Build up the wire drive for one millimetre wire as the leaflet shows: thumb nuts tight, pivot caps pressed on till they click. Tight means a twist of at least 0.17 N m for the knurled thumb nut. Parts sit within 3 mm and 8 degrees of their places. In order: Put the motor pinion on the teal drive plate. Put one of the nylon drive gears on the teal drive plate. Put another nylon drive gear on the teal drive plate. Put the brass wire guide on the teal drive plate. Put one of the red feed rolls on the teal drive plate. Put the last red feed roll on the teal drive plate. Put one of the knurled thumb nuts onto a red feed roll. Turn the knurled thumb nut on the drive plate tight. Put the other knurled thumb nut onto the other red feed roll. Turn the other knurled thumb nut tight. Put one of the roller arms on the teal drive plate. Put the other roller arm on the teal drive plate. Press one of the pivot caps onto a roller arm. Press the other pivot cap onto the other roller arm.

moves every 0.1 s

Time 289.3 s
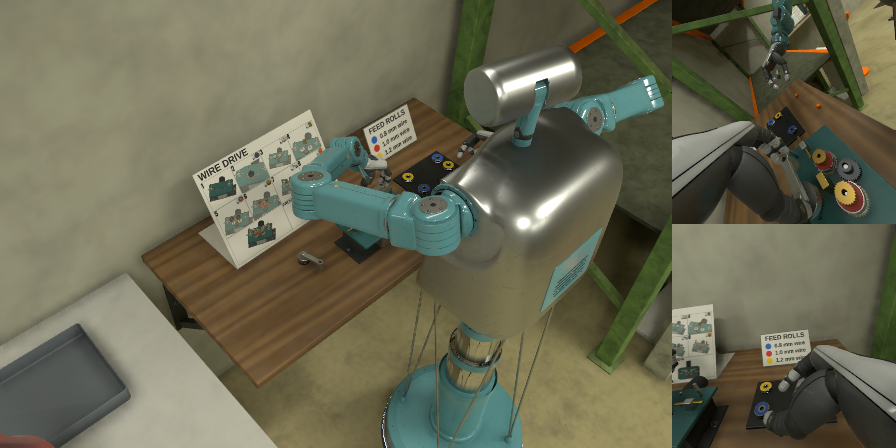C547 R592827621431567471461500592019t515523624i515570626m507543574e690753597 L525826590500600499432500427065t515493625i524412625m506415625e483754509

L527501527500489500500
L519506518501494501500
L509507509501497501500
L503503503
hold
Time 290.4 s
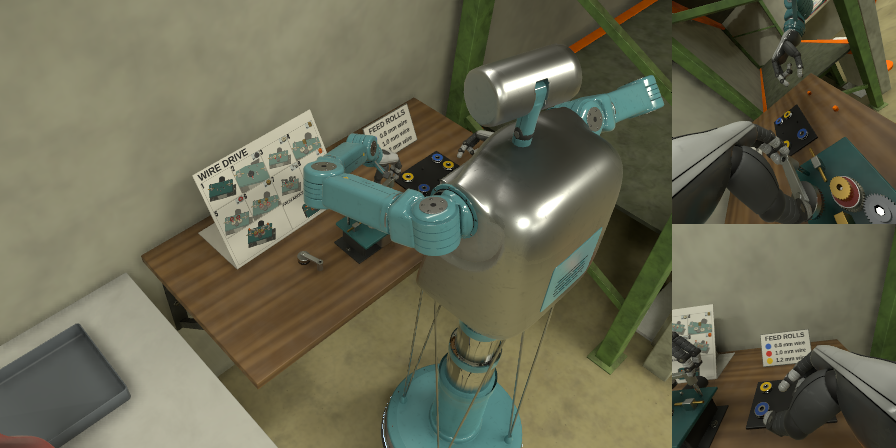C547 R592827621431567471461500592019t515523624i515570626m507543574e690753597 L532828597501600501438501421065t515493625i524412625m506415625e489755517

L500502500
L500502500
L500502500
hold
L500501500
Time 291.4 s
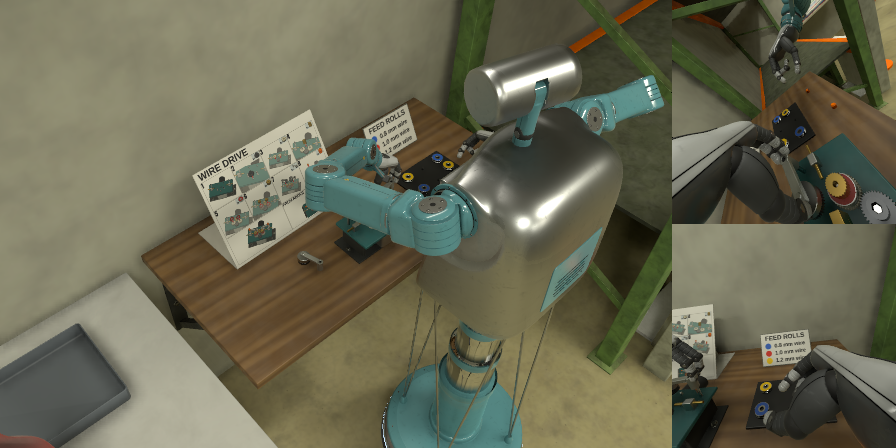C547 R592827621431567471461500592019t515523624i515570626m507543574e690753597 L532831597500600501438501421065t515493625i524412625m506415625e490757517

L500505500
L500505500
L500505500
L500505500500499500500i498505500m502505499
L501506500500498500500
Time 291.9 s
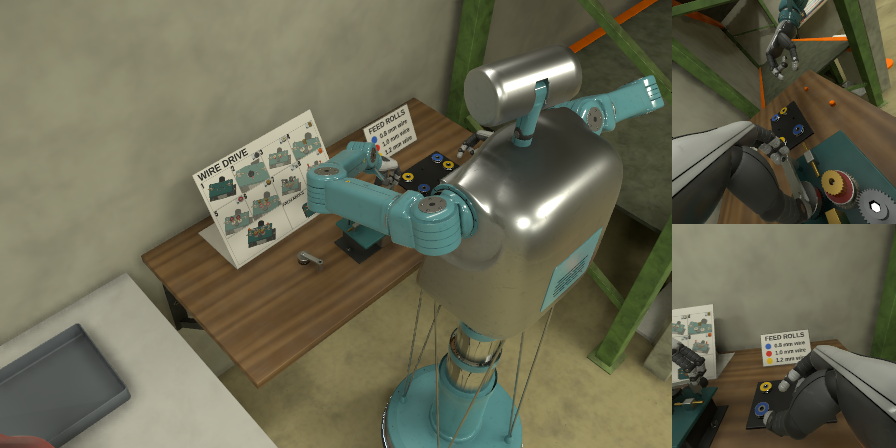C547 R592827621431567471461500592019t515523624i515570626m507543574e690753597 L532834597500600501438501421065t515493625i524412625m506415625e491759518

L500506499
L500505499500499500500
L500505500500499500500
L500505500
L500505500
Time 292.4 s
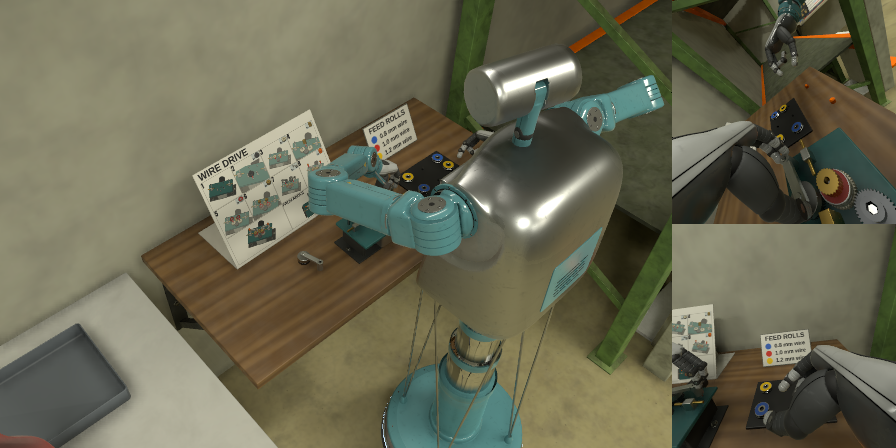C547 R592827621431567471461500592019t515523624i515570626m507543574e690753597 L532837597501600501440501420065t515494625i524412625m507415625e492761518

L500505500
L500505499
hold
hold
L500501500t501491500m500504500
Lt500496500i500502500m500502500
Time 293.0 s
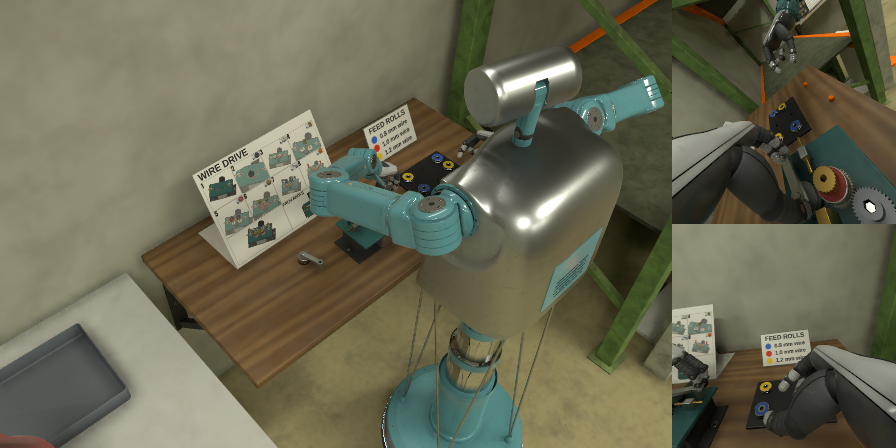C547 R592827621431567471461500592019t515523624i515570626m507543574e690753597 L532839597500600501440501420065t515494625i524412625m507415625e493762518

Lt500501500i500499500m500499500
Li500499500
Lt500502500i500498500m500498500
Lt500502500i500498500m500498500
Lt500505500i500495500m500495500
Lt500507500m500493500
Lt501507500i500498500
hold
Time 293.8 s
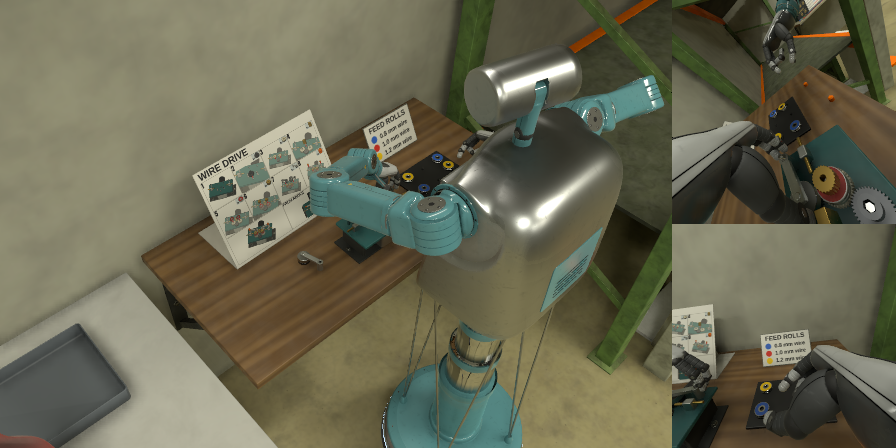C547 R592827621431567471461500592019t515523624i515570626m507543574e690753597 L532840597500600501440501420081t515502625i524405625m507407625e493762518

Lt501500500
Lt500498500
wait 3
L500493500
L500487500
L500482500
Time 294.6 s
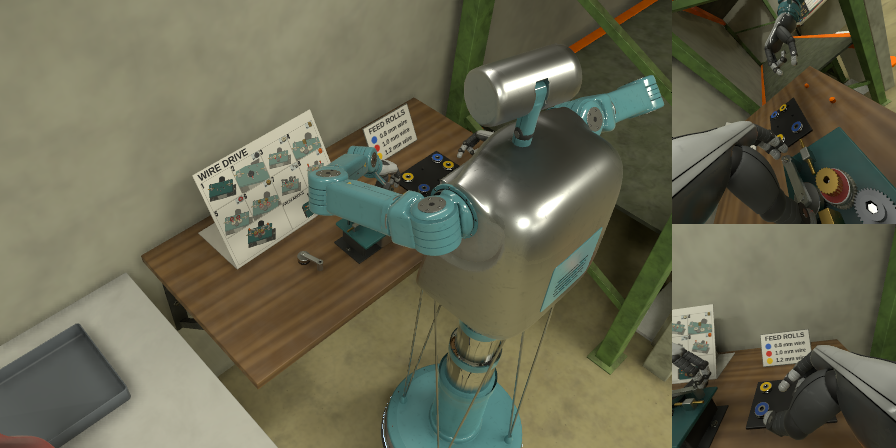C547 R592827621431567471461500592019t515523624i515570626m507543574e690753597 L532838597500600501440501420080t515501625i524406625m507406625e492760518

L500482500
L500488500
hold
hold
hold
Li500499500m500501500
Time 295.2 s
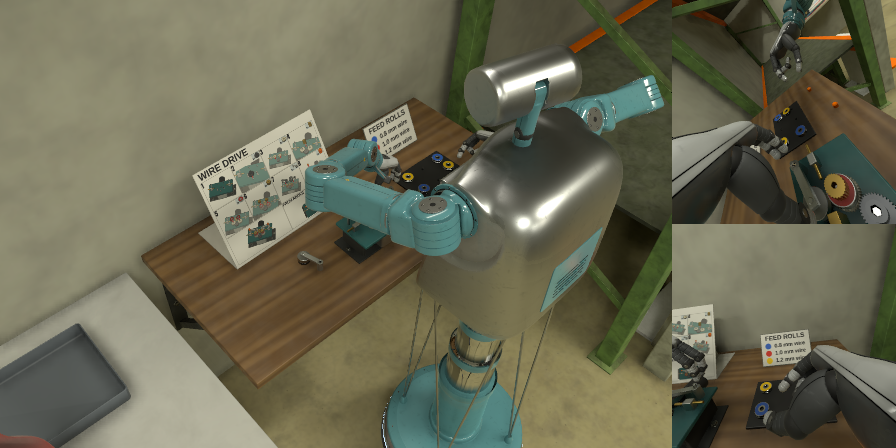C547 R592827621431567471461500592019t515523624i515570626m507543574e690753597 L532832597500600501440501420080t515501625i524406625m507406625e490757517

Lt500502500i498496500m499514497
Lt500506500i495492500m498539481
Lt500510499i493491499m499546463
Lt500509498i493493498m501533457
Lm501515471
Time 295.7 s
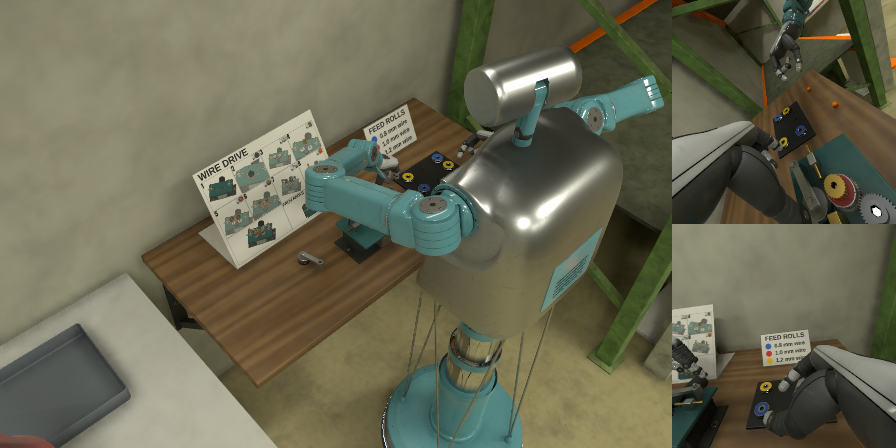C547 R592827621431567471461500592019t515523624i515570626m507543574e690753597 L532832597501600501440501420071t515511623i516395624m506454585e490757517

hold
Lt500501500m500502493
hold
Le501494504
Le502483509
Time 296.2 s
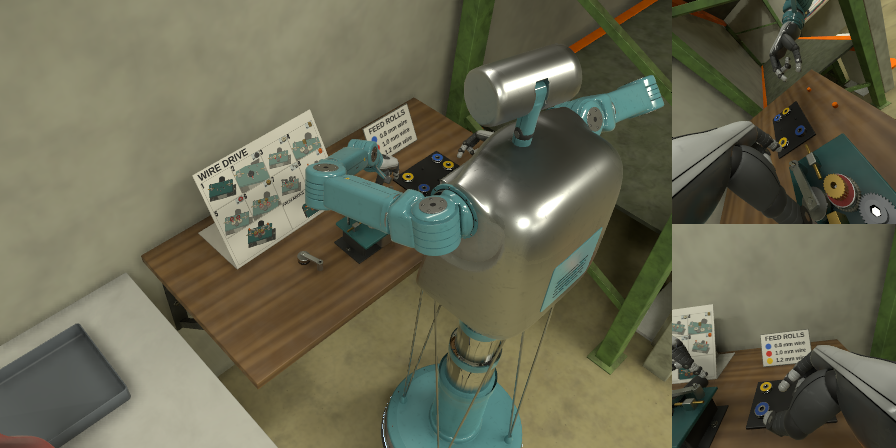C547 R592827621431567471461500592019t515523624i515570626m507543574e690753597 L532832597501600501440501420071t515512623i515396624m506457575e490756518

Le504474513
Le506472514
Le508475513
Le509478512
Le509481510
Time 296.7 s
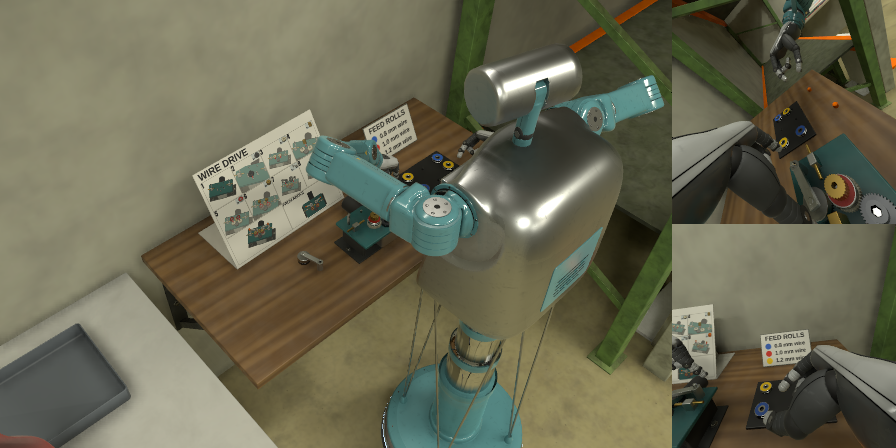C547 R592827621431567471461500592019t515523624i515570626m507543574e690753597 L532832597500600501440501420071t515512623i515396624m506457575e493743524

Le509484509
Le509486508
Le509489508
hold
Le506494505
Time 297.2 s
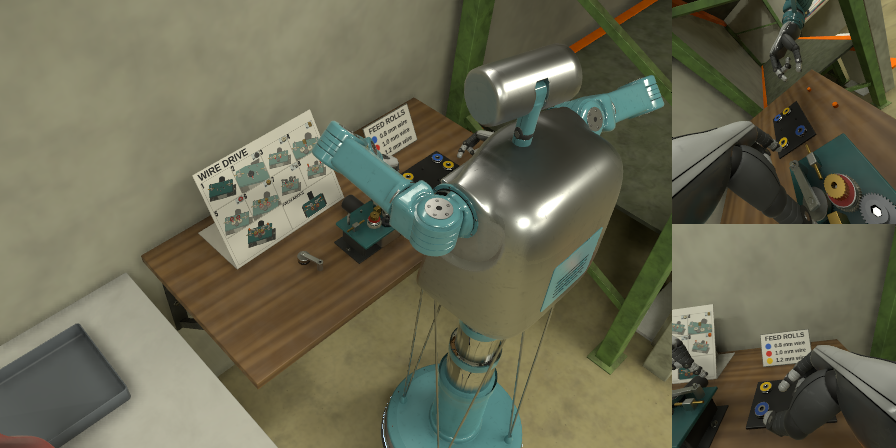C547 R592827621431567471461500592019t515523624i515570626m507543574e690753597 L532832597500600501440501420071t515512623i515396624m506457575e497737528

Le507492505
Le508492506
hold
Le506493503
L500499500
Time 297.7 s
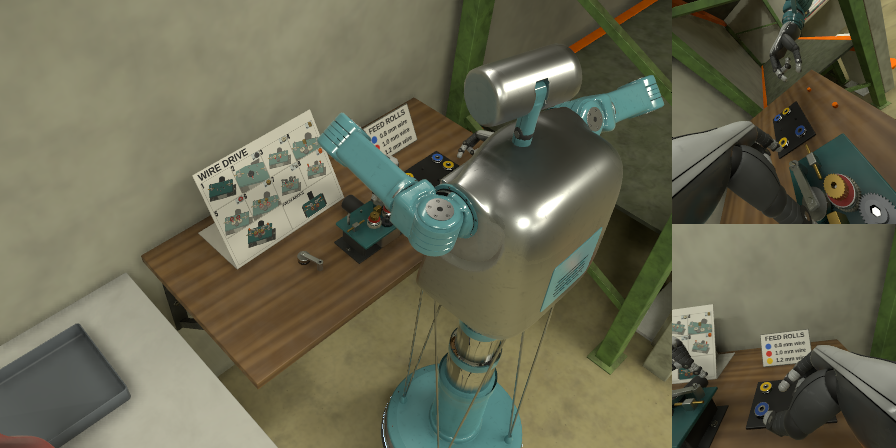C547 R592827621431567471461500592019t515523624i515570626m507543574e690753597 L532832597500600501440501420071t515512623i515396624m506457575e501734531

Le508493505
L496499497500497500500t500495501i500506501
L488498490500493500500
L478497481500486500500
L469497474500479500500t500497501i500497499
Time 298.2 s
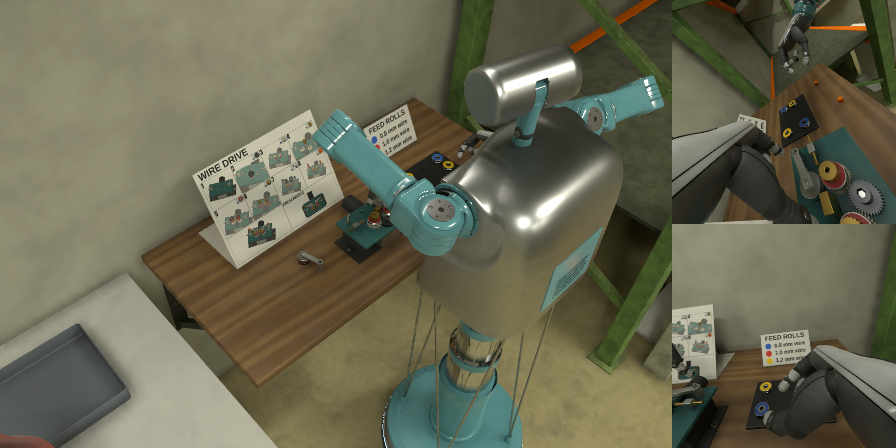C547 R592827621431567471461500592019t515523624i515570626m507543574e690753597 L528831593500600501449501414061t516507624i515405627m506457575e498730528

L465499470500473500500t500493502i500499500m500500498
L464500470500470500500t500498500i500496498m500499500
L465500470500468500500t500496501i500498500m500500499e470504467
L466500471499468500500t500494501i500502501m500500497e470513463
L467501472499468500500t500491501i500505501e470523457
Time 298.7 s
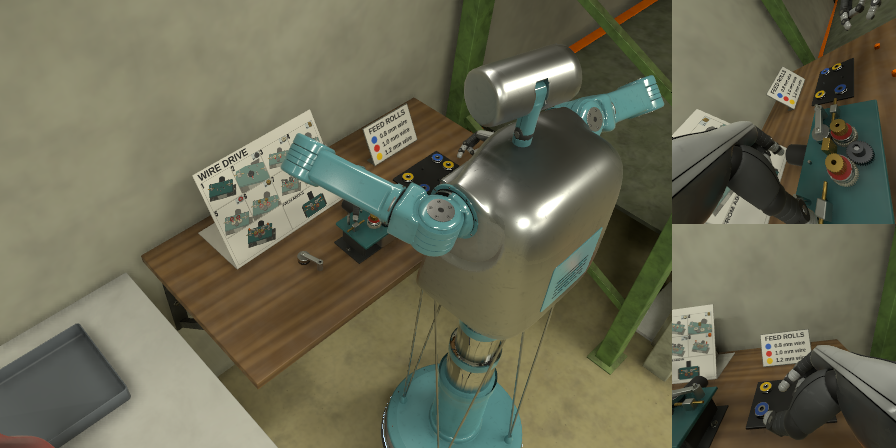C547 R592827621431567471461500592019t515523624i515570626m507543574e690753597 L508831576500600501506501400055t516500626i515405627m506457572e481730510

L467502472499468500500i500506501m500500497e473529454
L467503472500468500500t500495500m500500497e480532457
L467506472500468500500m500500497e486533460
L466509471500468501500t500510498i500489497m500500504e492527469
L465515471499468501500t500506499i500490498m500500505
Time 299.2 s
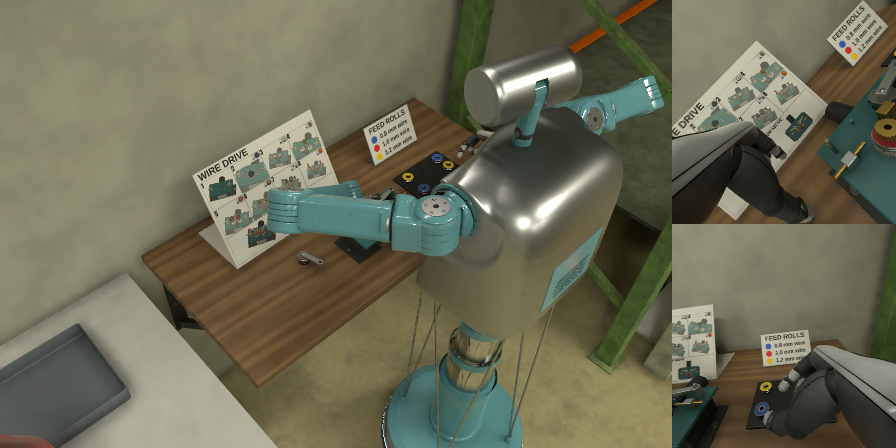C547 R592827621431567471461500592019t515523624i515570626m507543574e690753597 L491834560500600500560500420049t516498625i515410628m506457571e472746489

L467520473500471500500t500509498i500488497m500500505
L472525476500475500500t500502500
L479525482500481501500t500497501i500498500m500500499
L487523490500489501500t500491502i500504501m500500497
L494517495500495500500t500491501i500505501e503508503
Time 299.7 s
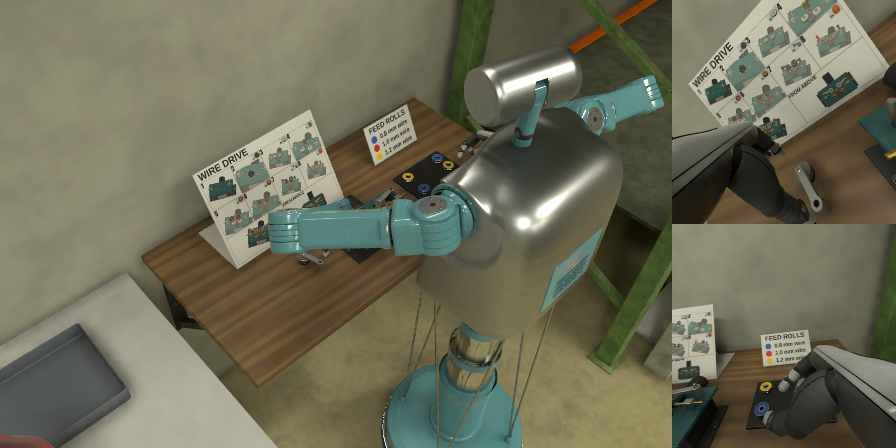C547 R592827621431567471461500592019t515523624i515570626m507543574e690753597 L480846550500600500584500446050t516497626i516407627m506457572e473755483

Lm500500497
L500502500m500500497
L500500500m500500497
Li500501500m500500497
L500501500t500512498i500492497m500500505
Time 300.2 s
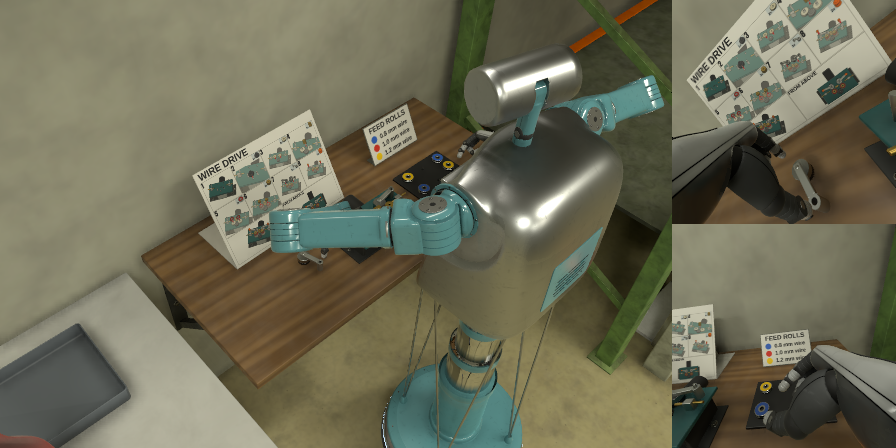C547 R592827621431567471461500592019t515523624i515570626m507543574e690753597 L479847550500600500584500446044t516493626i516410628m506457568e473756484

L500511501500501500500i500491497
L500521501
L500525500500501500500i500497499
L500521500
L501512500
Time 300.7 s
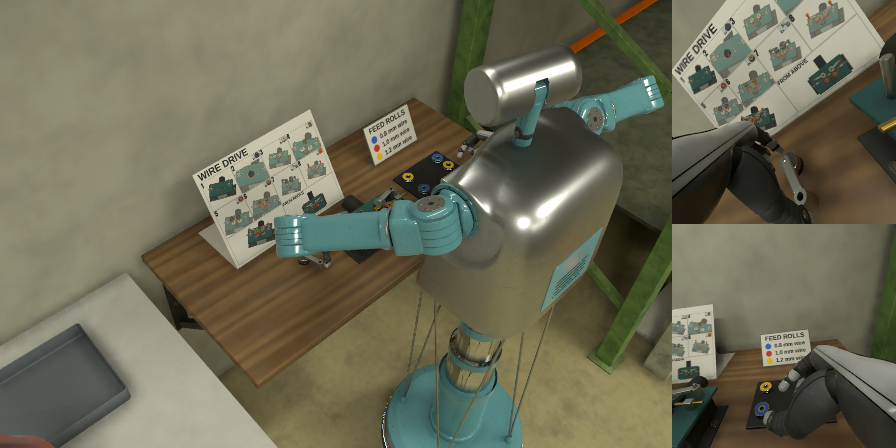C547 R592827621431567471461500592019t515523624i515570626m507543574e690753597 L479857550500600500584500445060t516505624i516402625m506457574e475762485

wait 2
L500500500
hold
Lt500493500i500507500
hold
Li500506500
Lt499494500i499506500
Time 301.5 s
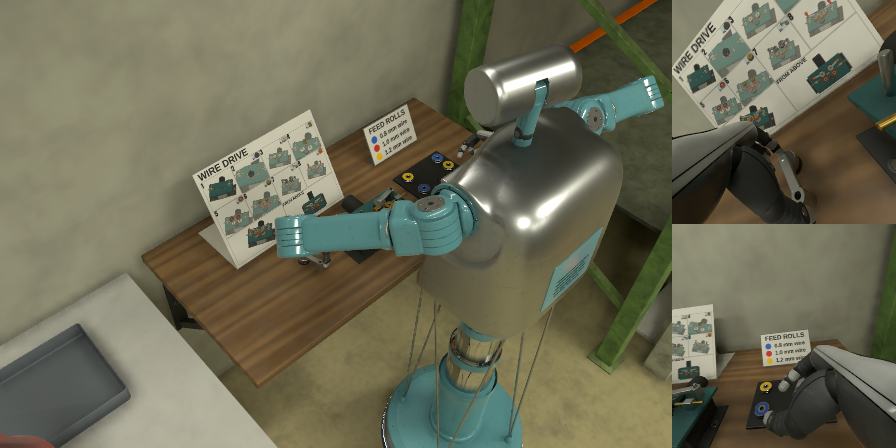C547 R592827621431567471461500592019t515523624i515570626m507543574e690753597 L479857550500600500584500445051t516499624i516408625m506457574e476762486

Lt499494500i499502500
Lt500494500i500501500
Lt500496501i500505501
Lt501491501i501512501m500500498
Lt501485500i501519500m500500497
Lt501483499i501519499
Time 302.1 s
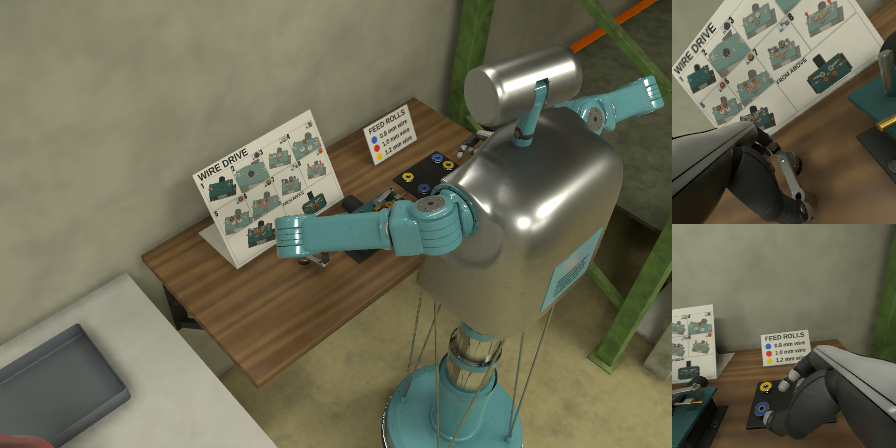C547 R592827621431567471461500592019t515523624i515570626m507543574e690753597 L479857550500600500584500445045t515495625i515411626m506457572e476762486

Lm500500497
Lm500500497
Lm500500497
Lt500483499m500500497
hold
Lm500500497
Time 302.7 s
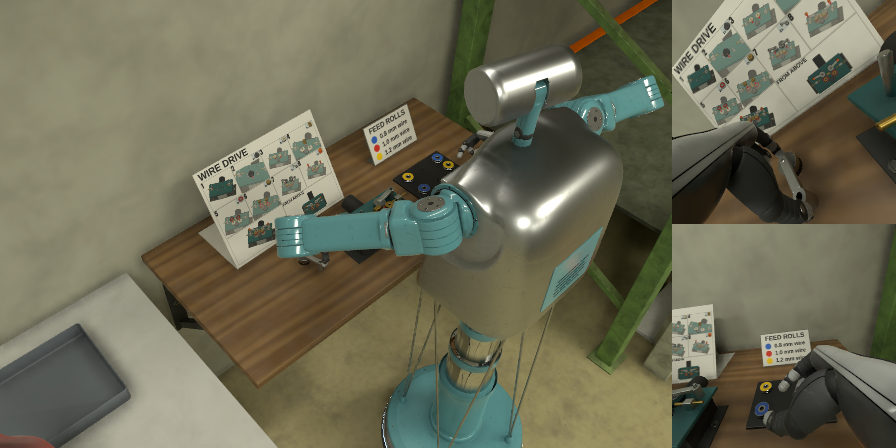C547 R592827621431567471461500592019t515523624i515570626m507543574e690753597 L479857550500600500584500445045t515494624i515412625m506456567e476762486

Le501507494
Lm500500497e503517485
Le505522480
Le507523480
Lm500499499e509523481
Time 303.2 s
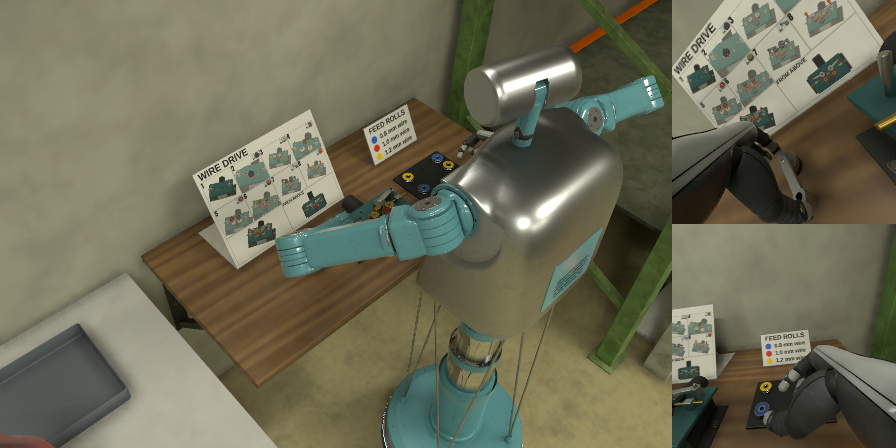C547 R592827621431567471461500592019t515523624i515570626m507543574e690753597 L480857550500600500584500445045t515494624i515412625m506456564e478770478

Le511523482
Le512523483
Le514523485
Le515523486
Le517522488
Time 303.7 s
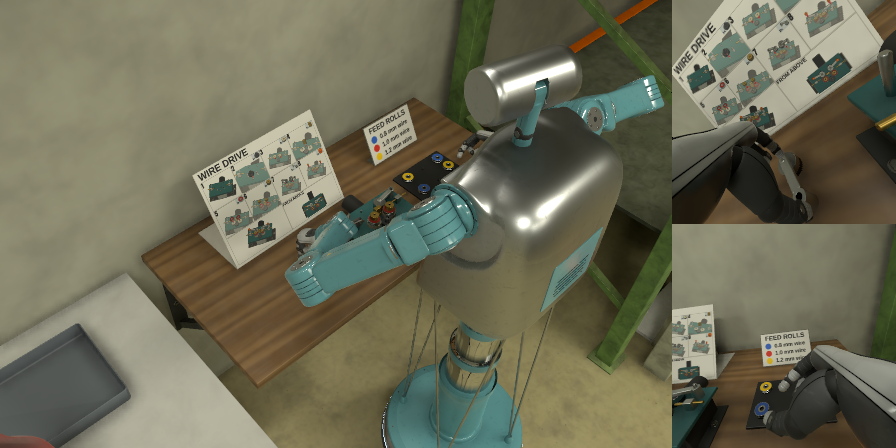C547 R592827621431567471461500592019t515523624i515570626m507543574e690753597 L479857550500600500584500445045t515494624i515412625m506456563e484782470

Le519522489
Le520522490
Le522523491
Le524522493
L501500501e525521495
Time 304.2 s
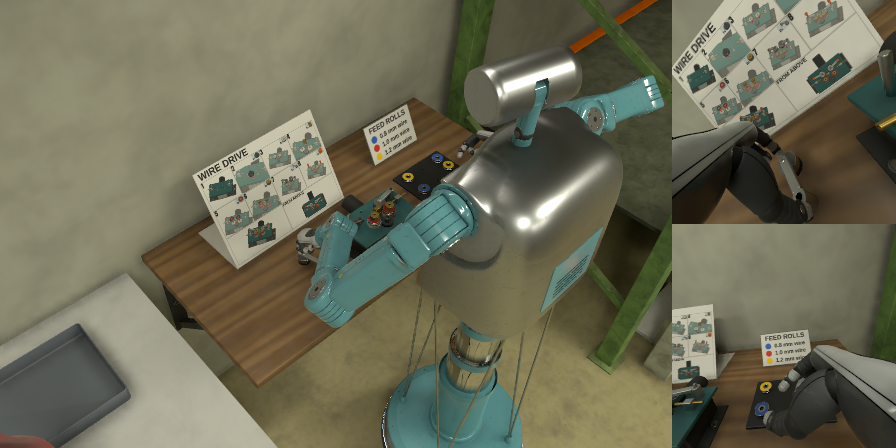C547 R592827621431567471461500592019t515523624i515570626m507543574e690753597 L479857550500600500584500445045t515494624i515412625m506456563e495793465

L501491500e515512496
L501479500500501500500e501501497
L501467503500511501500
L505462506500524500500
L509463508500531500500
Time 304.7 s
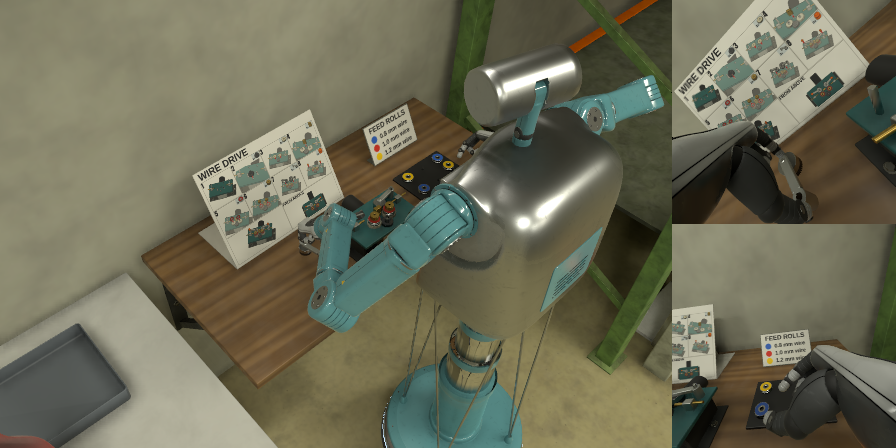C547 R592827621431567471461500592019t515523624i515570626m507543574e690753597 L480847551500600500577500436045t515495624i515412625m506456563e494792461

L511468509500533500500
L512473510500534499500
L513475511500535499500
L515478513500535499500
L516481514500534499500
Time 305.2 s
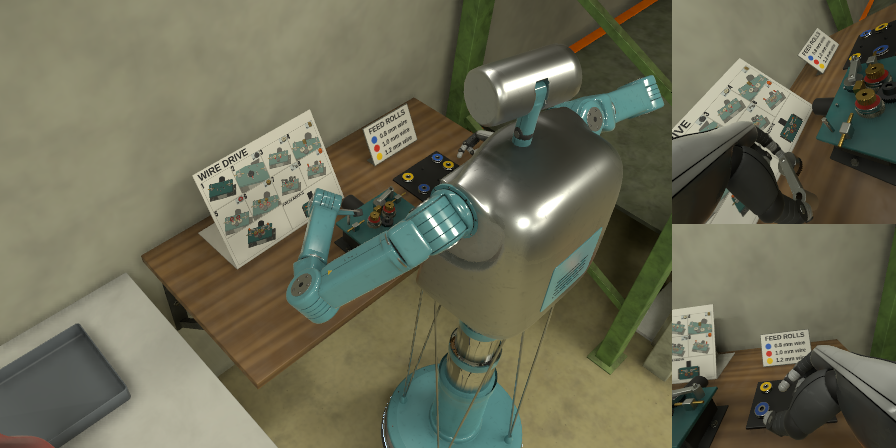C547 R592827621431567471461500592019t515523624i515570626m507543574e690753597 L487831557500600499521500402045t515494624i515412625m506456563e484781461

L517486515500534499500
L519489516500534499500
L520492517500534499500
L521494518500535499500
L522497519500535500500
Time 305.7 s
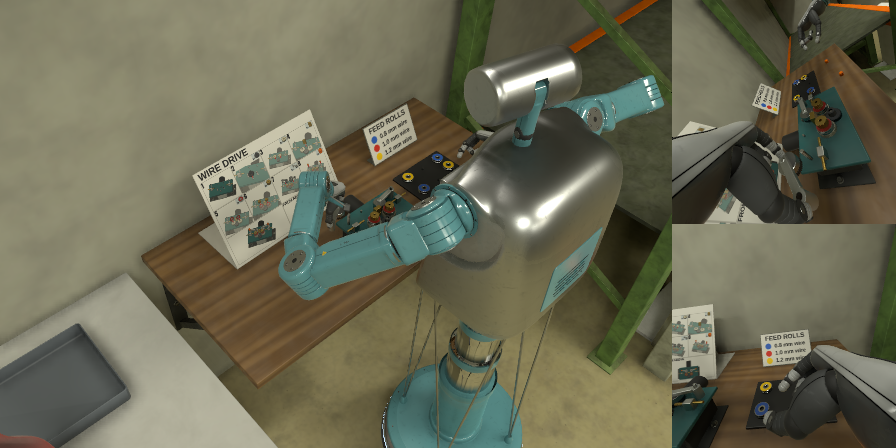C547 R592827621431567471461500592019t515523624i515570626m507543574e690753597 L496826565500600499461499408045t515494624i515412625m506456563e480776473

L523498520500534500500
L525498521500533500500
L527499522501533499500
L523502519501526500500
L516505513500516500500
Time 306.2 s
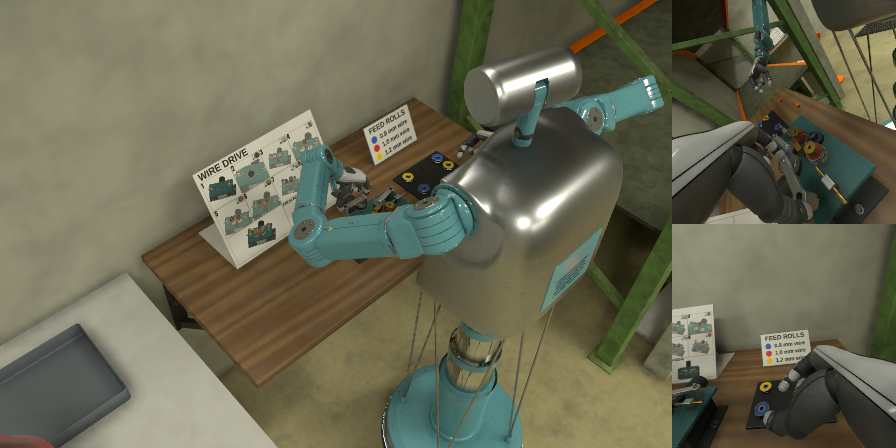C547 R592827621431567471461500592019t515523624i515570626m507543574e690753597 L509826576500600500417500444045t515494624i515412625m506456563e485775495

L508505506
L503502502500502500500
hold
hold
hold
L500500500
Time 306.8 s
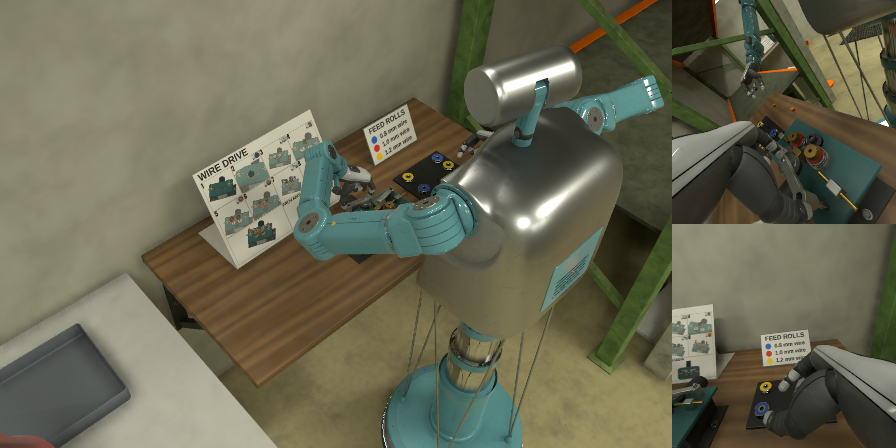C547 R592827621431567471461500592019t515523624i515570626m507543574e690753597 L511828578500600499414500449045t515494624i515412625m506456563e487775499

L500501500501499500500
L501502501
L500503500
L500503500
L500503500
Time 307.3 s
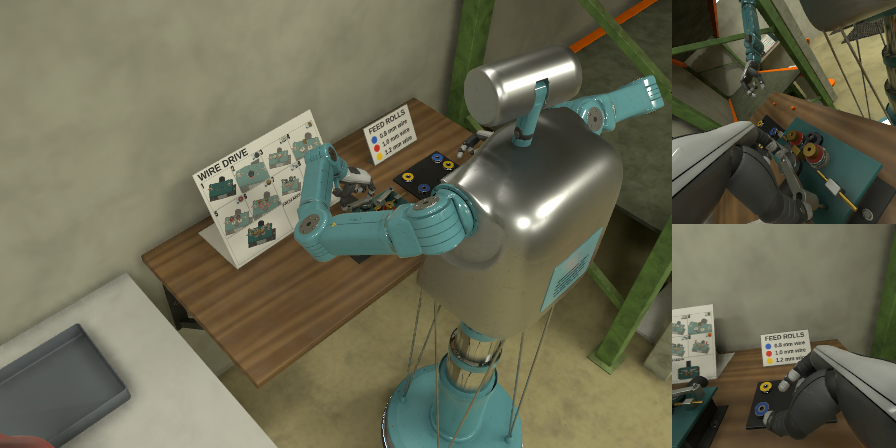C547 R592827621431567471461500592019t515523624i515570626m507543574e690753597 L511829578500600500414500449045t515494624i515412625m506456563e487776498

hold
L500502500
L500502500
L500502500
L500502500
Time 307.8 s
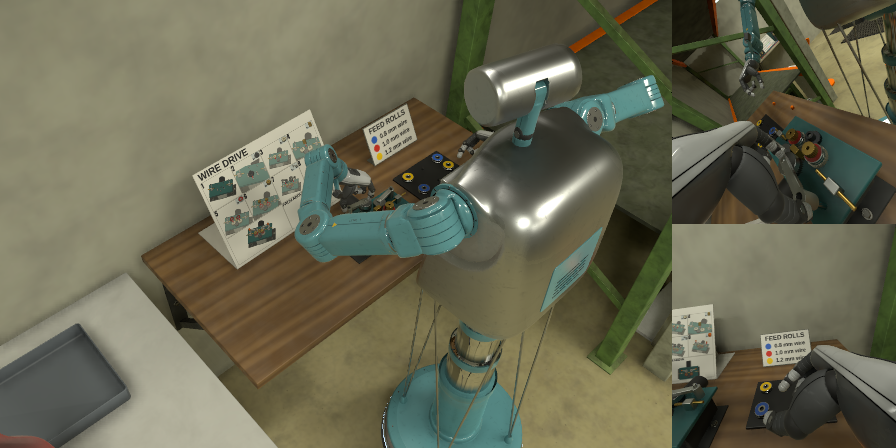C547 R592827621431567471461500592019t515523624i515570626m507543574e690753597 L511831578500600500414500449045t515495624i515412625m506456563e488777498

L500504500
L500505500
L500505500
L501505500
L501505500t499483499
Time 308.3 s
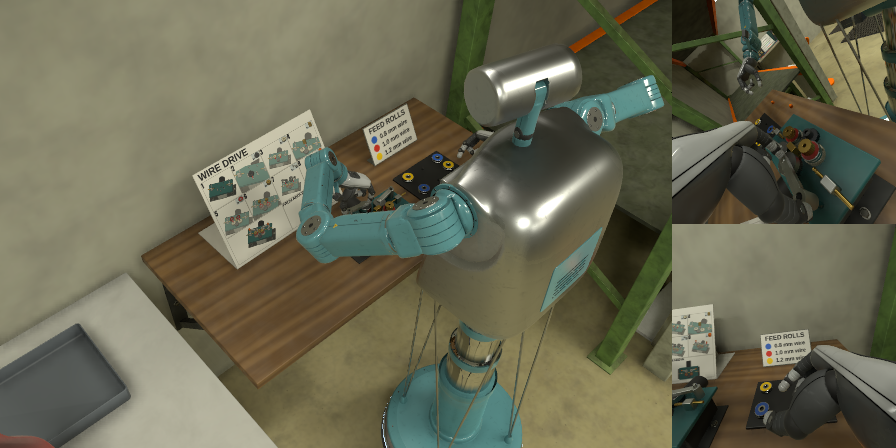C547 R592827621431567471461500592019t515523624i515570626m507543574e690753597 L511833578500600500414500449045t515495624i515412625m506456563e489778498

L500505500
L500505500500501500500
L500506500
L500506500500502500500
L500505500
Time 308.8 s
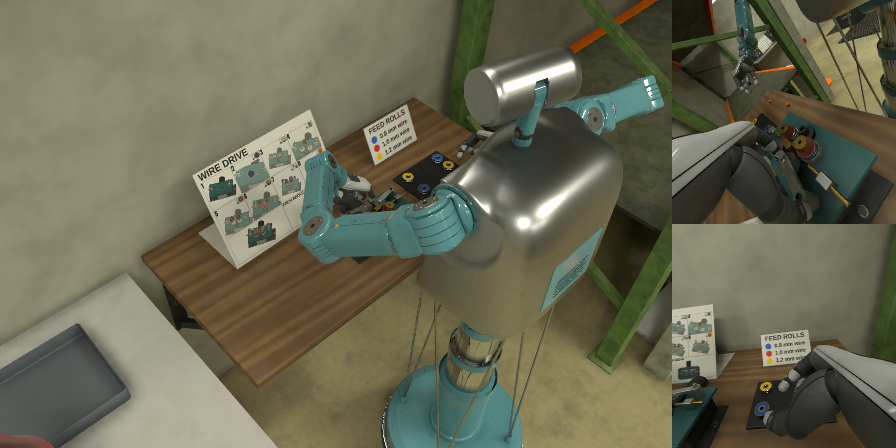C547 R592827621431567471461500592019t515523624i515570626m507543574e690753597 L511837578500600500413500451045t514495624i515412625m506456563e490779499

L501505500
L501505500500501500500
L500505500
L500505500
L500505501
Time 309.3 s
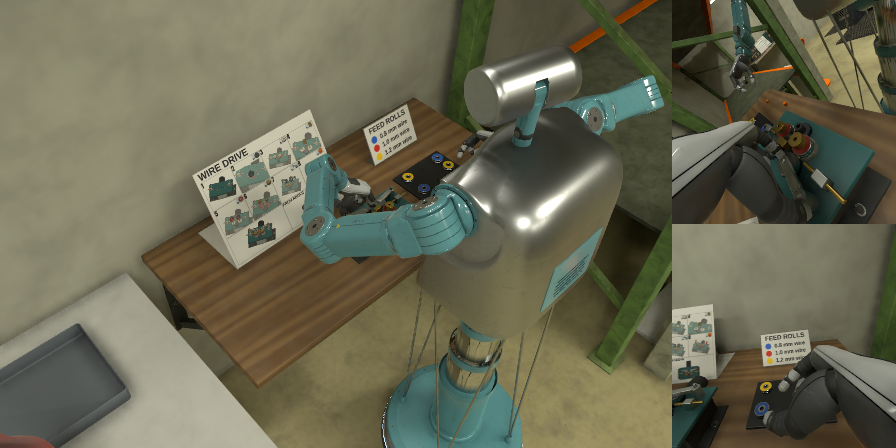C547 R592827621431567471461500592019t515523624i515570626m507543574e690753597 L511839578500600500413500451046t514495624i515413625m506456563e491780500

L500503501
L500500500
hold
Lt501482500
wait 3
Lt502483499i502515500
Lt501492500i501507500
Lt499500500i499500500
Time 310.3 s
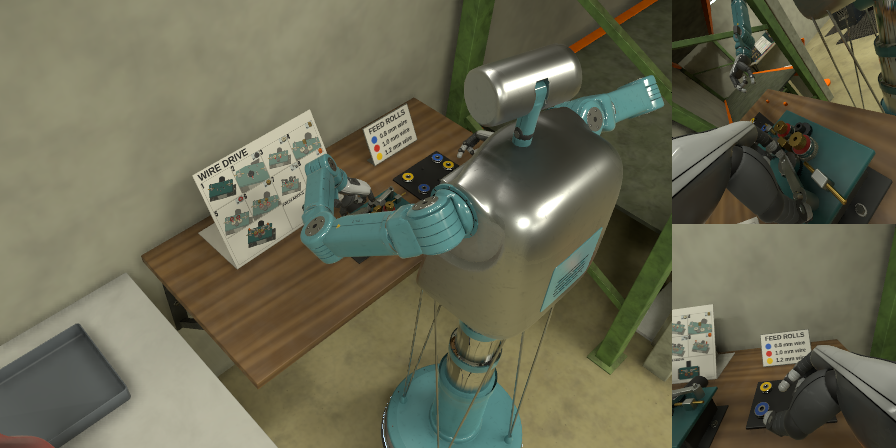C547 R592827621431567471461500592019t515523624i515570626m507543574e690753597 L511839578500600500413500451046t515495625i515412625m506456563e491780500

Lt499501500i499499500
Lt499502500i499499500
Lt500502500i500498500
Lt500503500i500497500
Lt500504500i500496500
Lt500502500i500496500m500501504
Lt501501500m500501507
Li501499500m500502507
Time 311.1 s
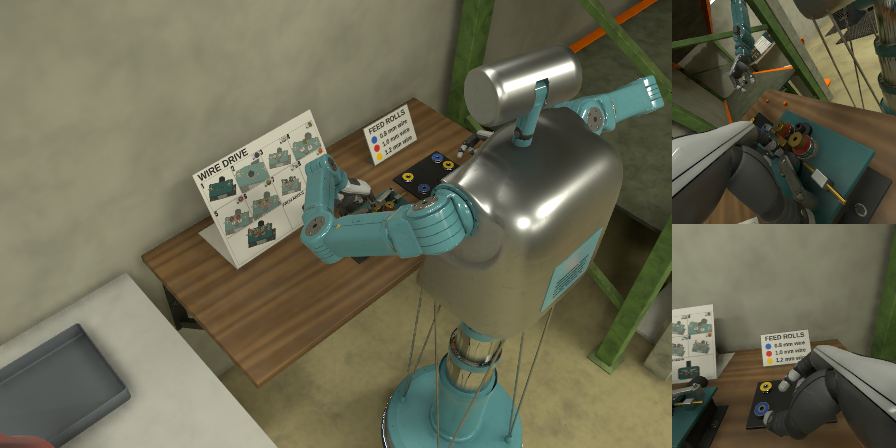C547 R592827621431567471461500592019t515523624i515570626m507543574e690753597 L511839578500600500413500451054t514500625i514406625m506457568e491780500

Lm500500506
Lm500500505
hold
hold
R497506493503497494500i500499500 L500489499500499500500
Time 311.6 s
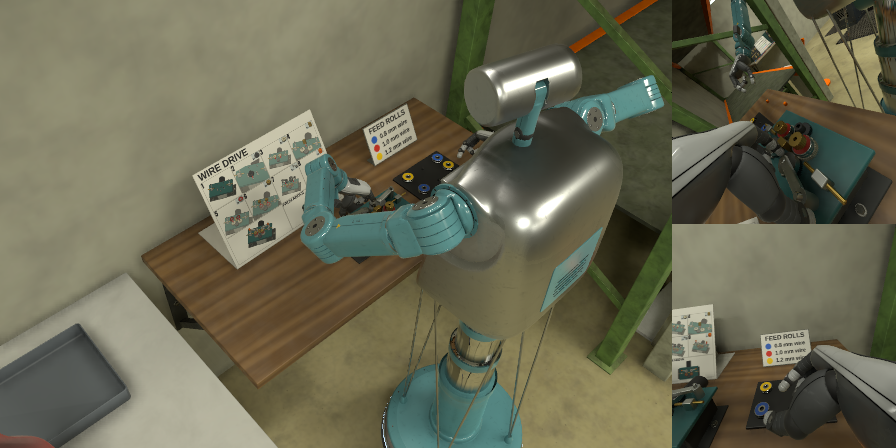C547 R592827620432567471461500592019t515523624i515570626m507543574e690753597 L511839578500600500413500451054t515500625i515406625m506457574e491780500

R496513486506494486500t500504500i500495499m500500499 L498478498499497499500
R496516485509492481500t500501500i500498499m499500500 L492479489496489497500
R497517484510491479500t500501500i499500500 L486487478494480495500
R496517481512490477500i500502500 L482494470492475494500
R495519479514489475500 L481497469492471492500
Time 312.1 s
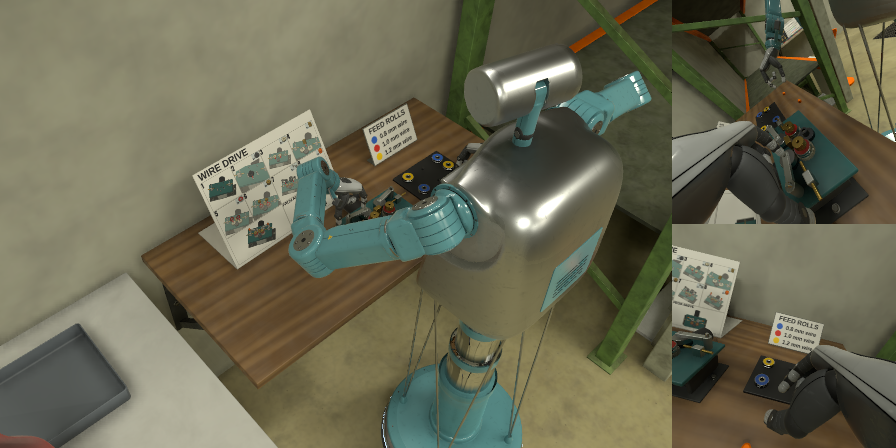C547 R591837612464591479448499585017t515524624i515569625m506543574e684755603 L506831568508599492431500428054t515500625i515406625m506457574e485778488

R494522479515488474500 L481499470492469490500
R494525479517487475500 L481500471493468489500
R495525482515489479500m501500500 L481500471494468488500
R497523487510493487500 L482500471495468488500e495493453
R499518493506496493500 L483499472497468488500
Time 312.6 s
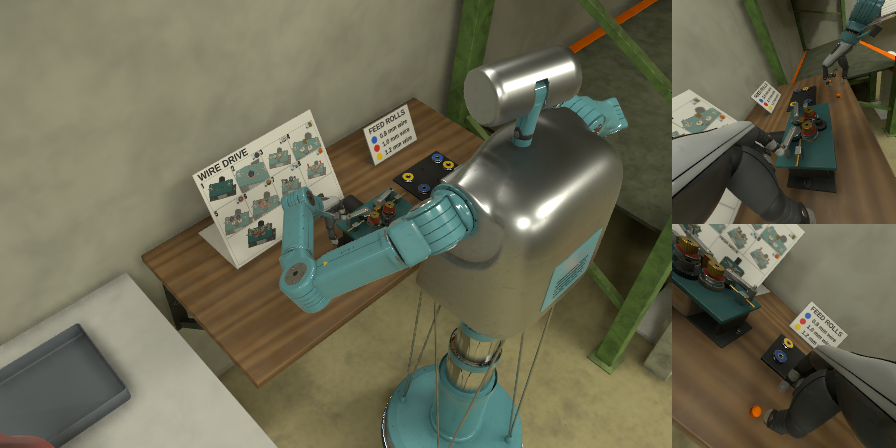C547 R590849604499600498434500575017t515524624i516569625m507543574e675774601 L497831553533594494482500402054t515500625i515406625m506457574e481777464

L484499472499468488500
R500503500 L484499471500468487500
L484498471501468487500
R500500500 L484498471503468487500
L484499470504468488500
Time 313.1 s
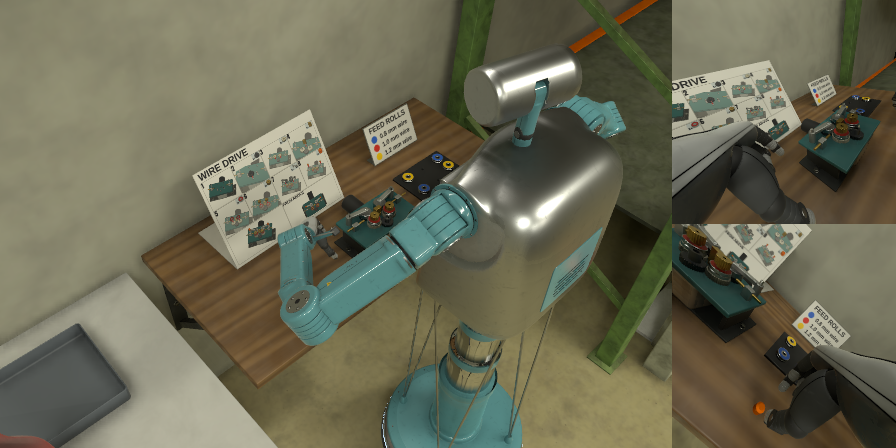C547 R590851604500600500433500574017t515524624i515569625m507543574e674776600 L490829539550584522540500408054t515500625i515406625m506457574e484770439

L484499470505470490500
L487498473506474492500
L489498476506477493500
L491499479505480493500
L492499480505483494500
